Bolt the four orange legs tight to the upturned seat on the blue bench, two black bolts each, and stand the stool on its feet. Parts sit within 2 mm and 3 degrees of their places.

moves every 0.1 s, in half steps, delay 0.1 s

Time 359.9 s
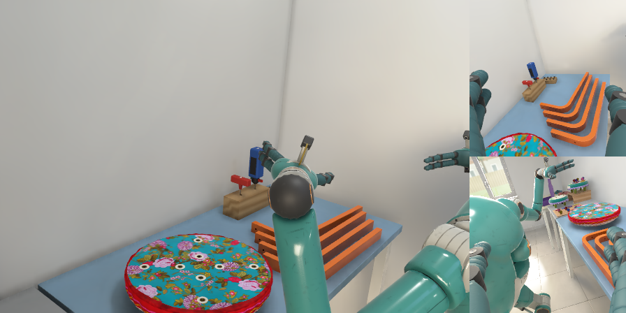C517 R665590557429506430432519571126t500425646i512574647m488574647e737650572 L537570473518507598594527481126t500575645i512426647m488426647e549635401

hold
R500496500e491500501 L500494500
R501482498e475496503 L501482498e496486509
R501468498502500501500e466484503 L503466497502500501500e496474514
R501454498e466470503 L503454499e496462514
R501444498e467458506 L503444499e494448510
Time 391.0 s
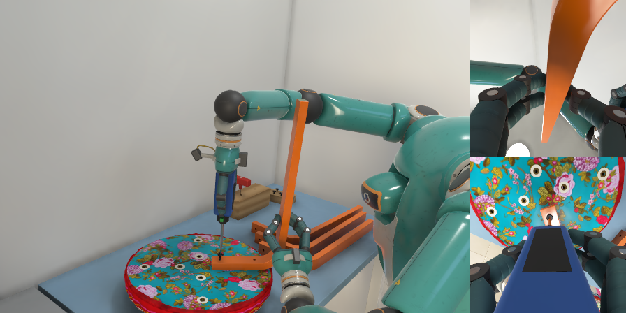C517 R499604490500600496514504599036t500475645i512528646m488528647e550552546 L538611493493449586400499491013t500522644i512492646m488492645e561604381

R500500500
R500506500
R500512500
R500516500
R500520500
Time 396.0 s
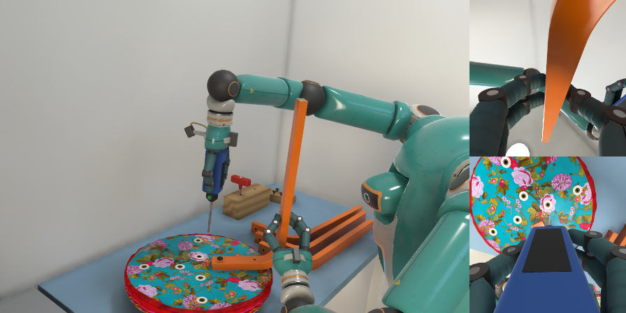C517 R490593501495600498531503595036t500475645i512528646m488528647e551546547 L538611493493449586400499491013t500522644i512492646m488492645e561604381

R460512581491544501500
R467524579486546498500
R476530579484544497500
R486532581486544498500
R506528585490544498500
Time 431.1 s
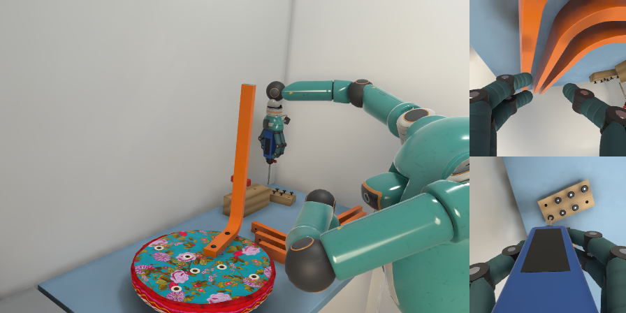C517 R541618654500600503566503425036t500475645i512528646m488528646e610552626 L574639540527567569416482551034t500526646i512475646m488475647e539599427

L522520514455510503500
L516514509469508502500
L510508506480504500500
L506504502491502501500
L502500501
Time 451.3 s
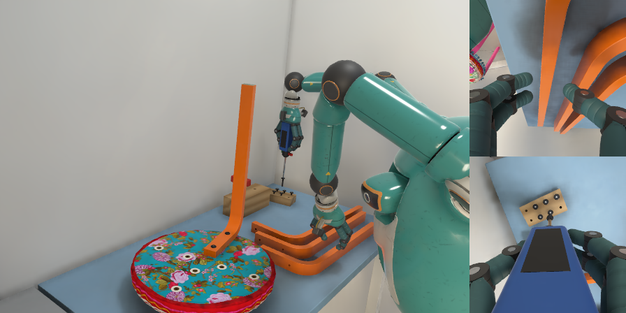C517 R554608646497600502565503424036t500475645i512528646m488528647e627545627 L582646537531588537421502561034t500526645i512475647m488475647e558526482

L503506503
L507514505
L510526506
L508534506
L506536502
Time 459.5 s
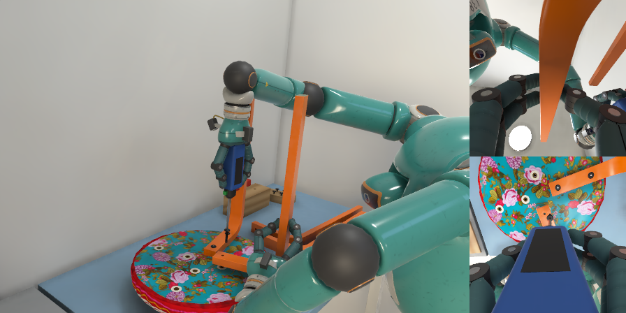C517 R502589491498600497565504576036t500475645i512528646m488528647e551547547 L534606474535451580409501541013t500517645i512487646m488487646e543577390

R494528493 L504520502
R495524496 L502518501504500502500
R497518497 L500512500502500501500
R499514497500502500500 L502506501
R500508500 L502502501
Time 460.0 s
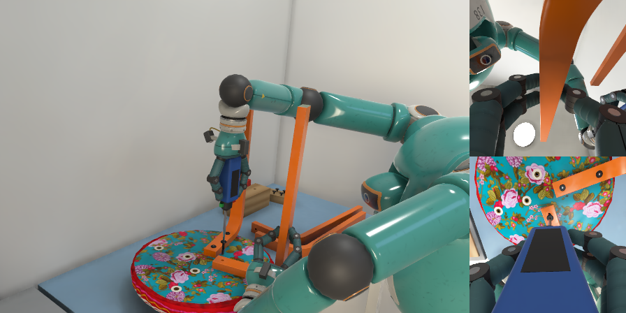C517 R500596490498600497565504576036t500475645i512528646m488528647e550551546 L535611474536449578409499541013t500517645i512487646m488487646e543582392

R500506500 L500502500
hold
hold
Lm500523488
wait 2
R502498501
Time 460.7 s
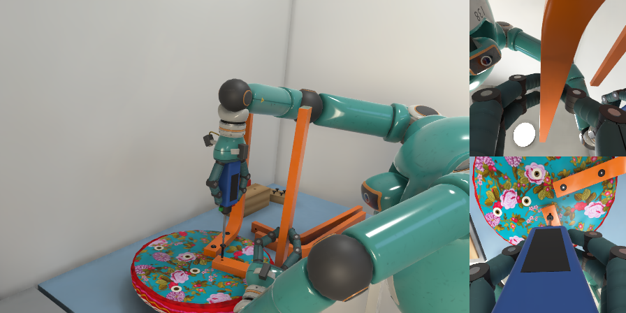C517 R500598490498600497565504576036t500475645i512528646m488528647e550552546 L535612474536449578409498541013t500517645i512488646m488487646e543582392

R502500501500498500500
R500504500
R500504500
R500504500
R502502501
R502504501
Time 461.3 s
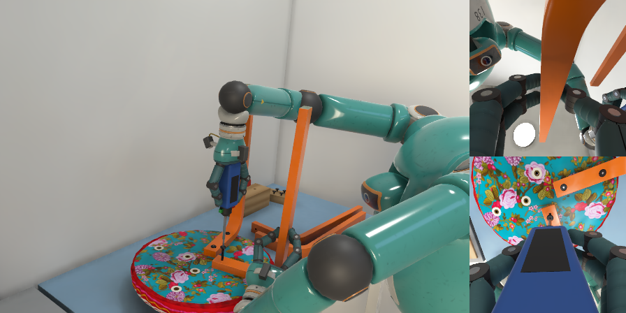C517 R500599490498600497565504576036t500475645i512528646m488528647e550553546 L535612474536449578409498541013t500517645i512488646m488487646e543582392

R500506500
R500508500
R500508500
R500508500
R500508500
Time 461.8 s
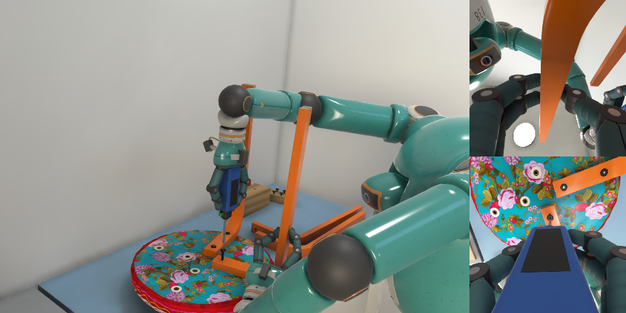C517 R500601490498600497565504576036t500475645i512528646m488528647e550554547 L535612474536449578409498541013t500517645i512488646m488487646e543582392

R500508500
R500508500
R502506501
R502504501
R500500500
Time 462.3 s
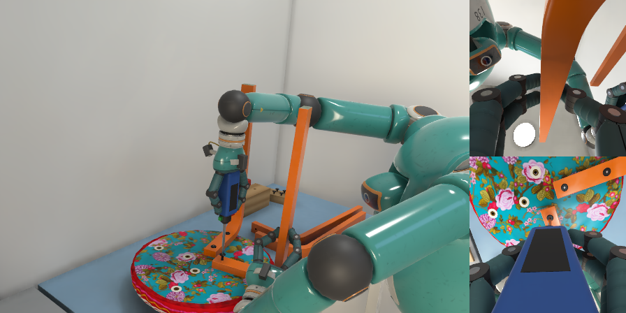C517 R500604490498600497565504576036t500475645i512528646m488528647e550555547 L535612474536449578409498541013t500517645i512488646m488487646e543582392

hold
hold
hold
R500502500
R500506500
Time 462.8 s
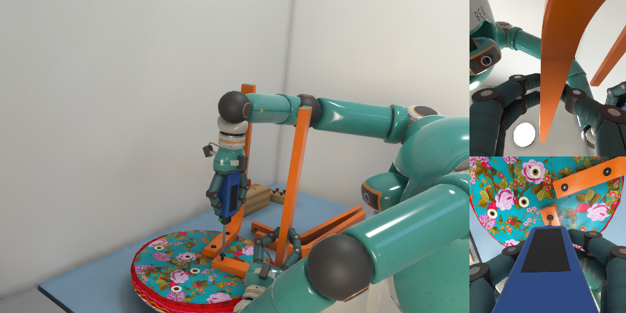C517 R500604490498600497565504576036t500475645i512528646m488528647e550556547 L535612474536449578409498541013t500517645i512488646m488487646e543582392

R500512500
R500518500
R500520500
R499522502 L500500500
R499522502t500529487i500476493m500475492
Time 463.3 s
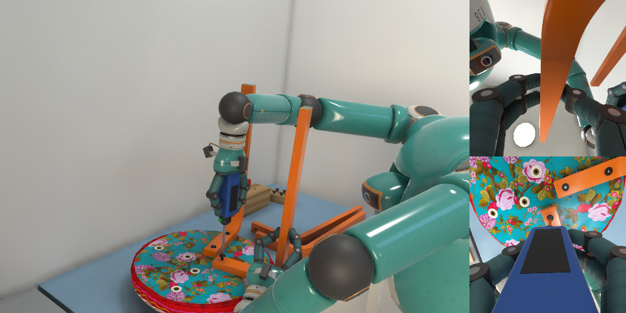C517 R500605489498600496565504576035t500475645i512528646m488528646e550556547 L535612474536449578409498541013t500517645i512488646m488487646e543582393

hold
R500524500
R500522500
Lt500474487
hold
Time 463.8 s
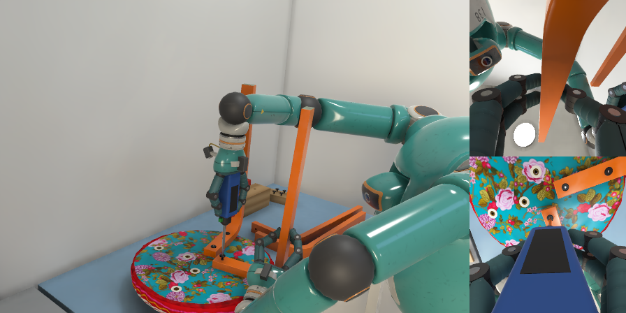C517 R500605489498600497565504576035t500475645i512528646m488528646e550556547 L535612474536449578409498541013t500517645i512488646m488487646e543582392

hold
hold
hold
hold
R499520502
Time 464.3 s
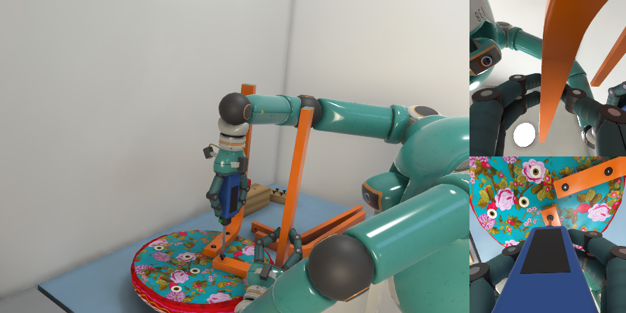C517 R500605489498600497565504576035t500475645i512528646m488528646e549556547 L535612474536449578409498541013t500517645i512488646m488487646e543582392

R499522502
hold
R498522499
hold
R500522500
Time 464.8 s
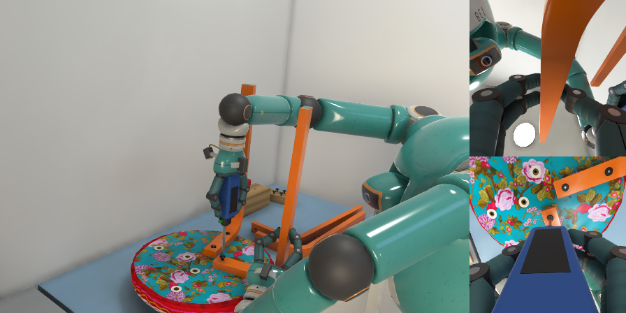C517 R500606490498600497565504576035t500475645i512528646m488528646e549556547 L535612474536449578409498541013t500517645i512488646m488487646e543582392

hold
hold
hold
R497522501
hold
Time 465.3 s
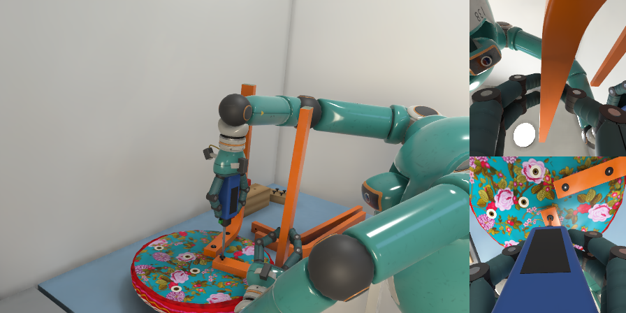C517 R500606489498600497565504576035t500475645i512528646m488528646e549556547 L535612474536449578409498541013t500517645i512488646m488487646e543582392

R500522500
R500524500
hold
hold
hold
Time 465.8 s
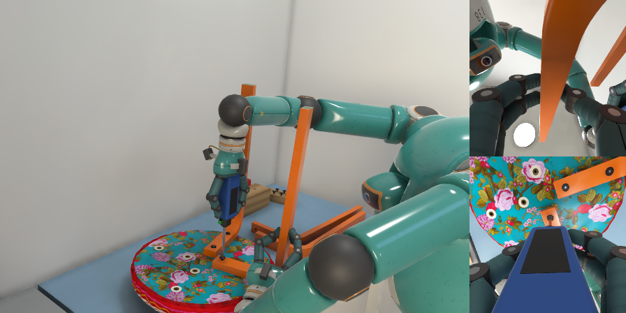C517 R500606489498600497565504576035t500475645i512528646m488528646e549557547 L535612474536449578409498541013t500517645i512488646m488487646e543582392

Lm500524487
R499524502
hold
hold
hold
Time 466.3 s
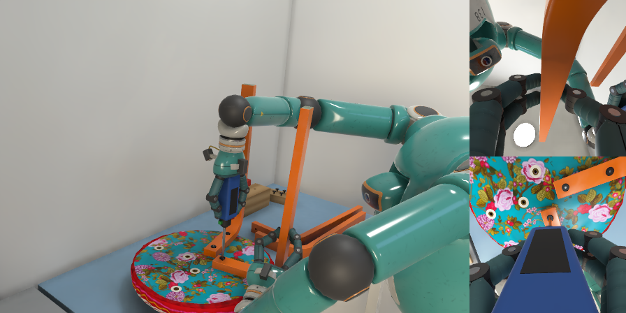C517 R500607490498600497565504576035t500475645i512528646m488528646e549557547 L535612474536449578409498541013t500517645i512488646m488487646e543582392

R498524499
hold
hold
hold
hold
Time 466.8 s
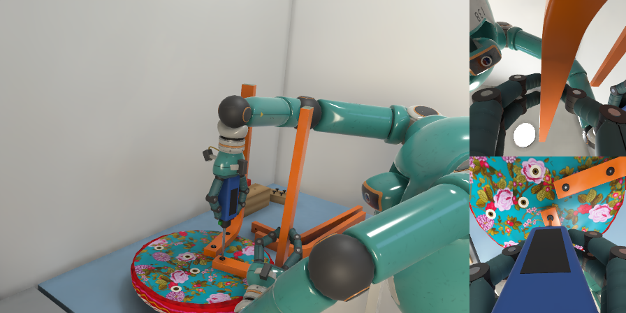C517 R500607489498600497565504576035t500475645i512528646m488528646e549557547 L535612474536449578409498541013t500517645i512488646m488487646e543582392

hold
R500516500
R500508500
R499492502500500500500
R496474505499500502500
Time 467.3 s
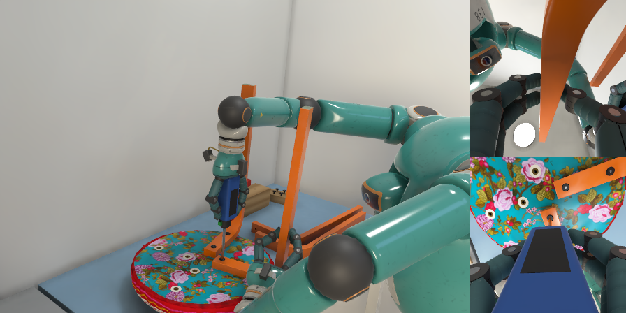C517 R500607489498600497565504576036t500475645i512528646m488528646e549557547 L535612474536449578409498541013t500517645i512488646m488487646e543582392

R487446514500502506500
R479430524501502509500
R467420536502502512500
R458414548502504516500
R452408553502504520500
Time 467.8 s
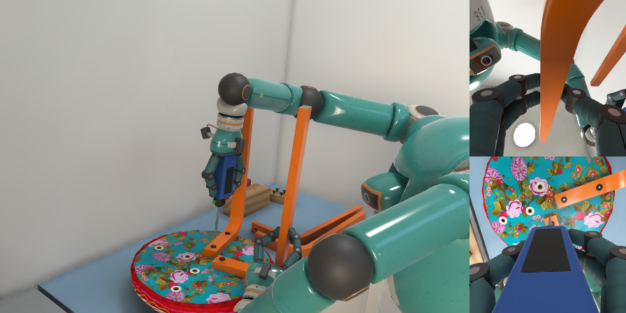C517 R495593495492600497565508576036t500475645i512528646m488528647e550549549 L535611474536449578409498541013t500517645i512488646m488487646e543582392

R450406557502504520500
R455412566502508516500
R462424575501512513500
R473442591497518507500
R485458602495524502500
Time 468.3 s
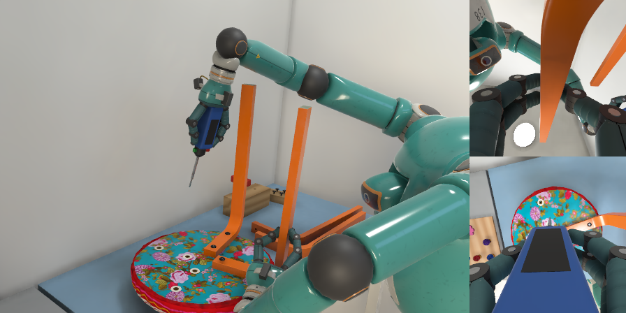C517 R482568512475597501568517571036t500475645i512528646m488528647e554536553 L535612474536449578409498541013t500517645i512488646m488487646e543582392

R497472616492528499500
R505480623491532496500
R508486625492534492500
R512492620492534492500
R524506614492534492500
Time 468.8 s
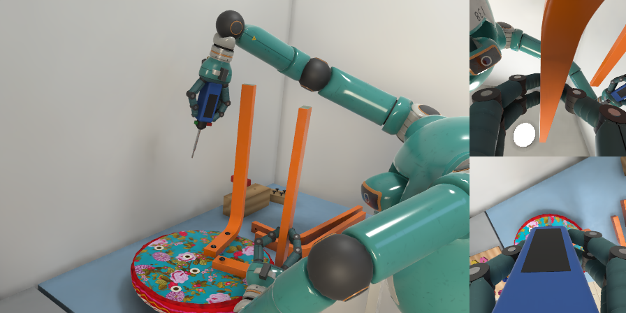C517 R482560544476597500585520549036t500475645i512528646m488528647e558533570 L535612474536449578409498541013t500517645i512488646m488487646e543582392

R535518608493534495500
R549532601495534496500
R561544593496536494500
R569552590496536494500
R569554588498536495500
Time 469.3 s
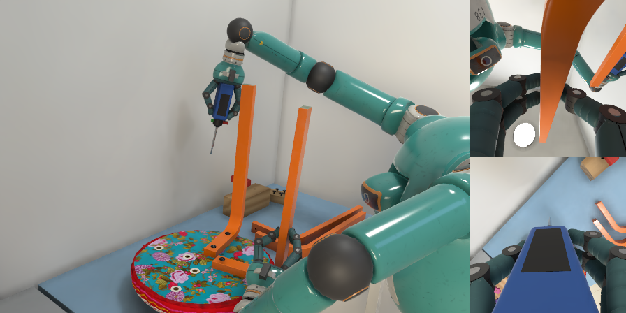C517 R494567573482598501597518517036t500475645i512528646m488528647e568538594 L535612474536449578409498541013t500517645i512488646m488487646e543582392

R571554589498534495500
R571554589496534494500
R569552590495536496500
R569554588496536494500
R571554589496536494500
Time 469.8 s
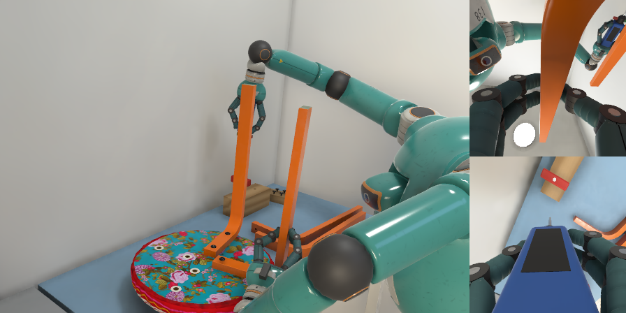C517 R514582597487599503598513483036t500475645i512528646m488528647e589545615 L535612474536449578409498541013t500517645i512488646m488487646e543582392

R571554590498536495500
R569552590498534495500
R569554588496534494500
R571554589495536496500
R569554588497536497500
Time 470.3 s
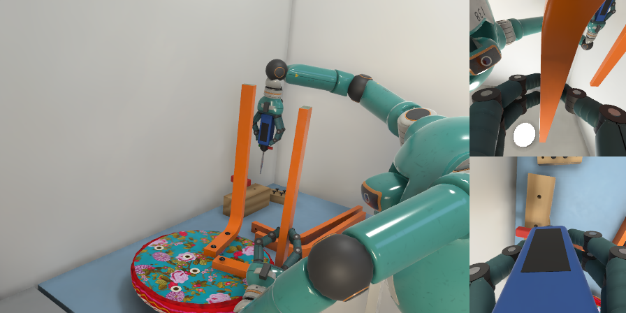C517 R533597621493600503587508452036t500475645i512528646m488528647e611548625 L535612474536449578409498541013t500517645i512488646m488487646e543582392

R567552584498534495500
R562550580498530495500
R551548565499524497500
R537544546499518497500
R521538526499512497500
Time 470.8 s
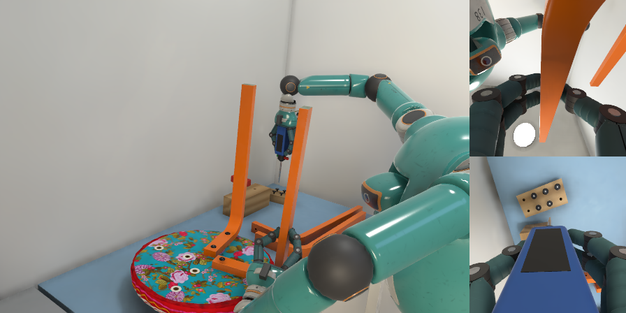C517 R551612642497600502569504428036t500475645i512528646m488528647e625547627 L535612474536449578409498541013t500517645i512488646m488487646e543582392

R508530512
R503520503
R500512500502500501500
hold
hold
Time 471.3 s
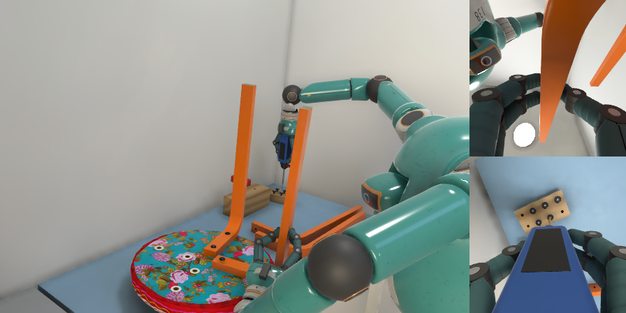C517 R554619646498600502565503424036t500475645i512528646m488528647e626548627 L535612474536449578409498541013t500517645i512488646m488487646e543582392

hold
R501500498
hold
R501502498497500501500
R499504497
R501508498
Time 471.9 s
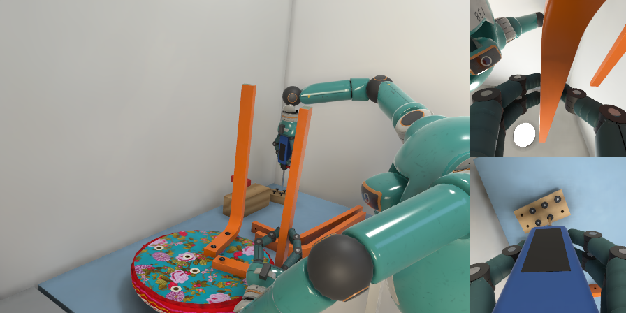C517 R554620646498600502565503424036t500475645i512528646m488528647e626548627 L535612474536449578409498541013t500517645i512488646m488487646e543582392

R501510498
R500508500
R500508500
R500508500
R500506500
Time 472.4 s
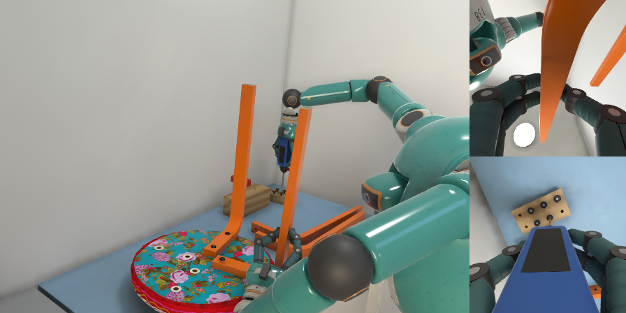C517 R554623646498600502565503424036t500475645i512528646m488528647e626549628 L535612474536449578409498541013t500517645i512488646m488487646e543582392

R500504500
hold
R501498498
R501490498
R500476500
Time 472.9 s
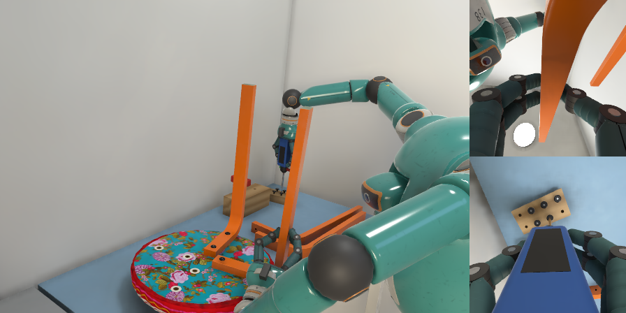C517 R554623646498600502565503424036t500475645i512528646m488528647e626549628 L535612474536449578409498541013t500517645i512488646m488487646e543582392

R500460500
R499448497500498500500
R492440492502496501500
R479438478501490503500
R463436459502484505500
